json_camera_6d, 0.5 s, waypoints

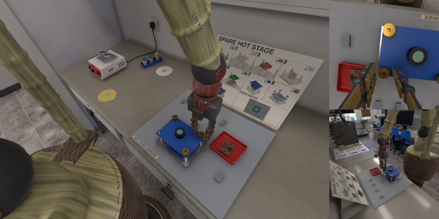R 135 86 594, 10 68 73, -81 -37 46, 38. Base. Camera 615, -10 -68 -73
{"arm": {"position": [0.135, 0.086, 0.594], "rotation": [-0.580, 0.635, -0.510, -0.808, -0.370, 0.459], "gripper": 0.038}, "base": [0.000, 0.000, 0.000]}

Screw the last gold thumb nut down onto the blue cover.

{"arm": {"position": [0.132, 0.063, 0.580], "rotation": [-0.213, 0.730, -0.650, -0.971, -0.083, 0.224], "gripper": 0.038}, "base": [0.000, 0.000, 0.000]}
